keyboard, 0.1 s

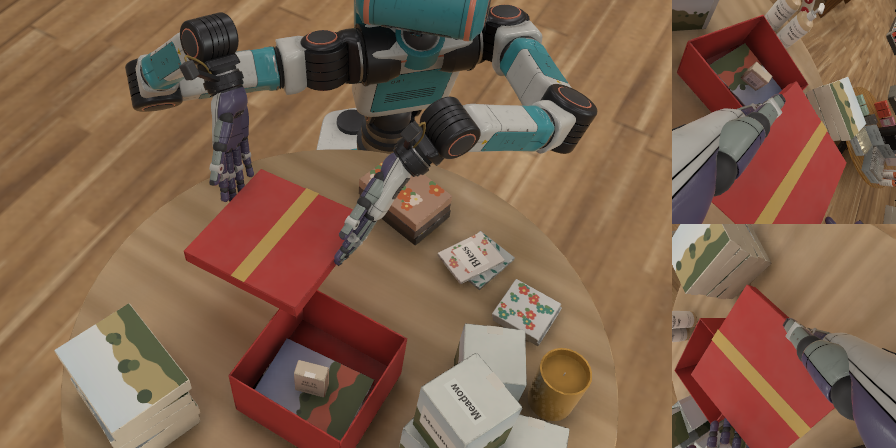R -109 949 820, 71 23 -66, -44 88 -17, 27, tips 55 104 74, 27 141 92, 4 150 96, -18 142 92, -40 120 81. L -6 952 761, -96 21 17, -1 -65 76, 27, tips 56 -104 75, 27 -141 91, 5 -149 97, -17 -142 92, -40 -120 81. Camera 1204, 1 80 60, 100 -1 0

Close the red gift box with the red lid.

R> d7 f1 s15 k1 x15 L> d7 f1 s14 x2 ring 0 0 1
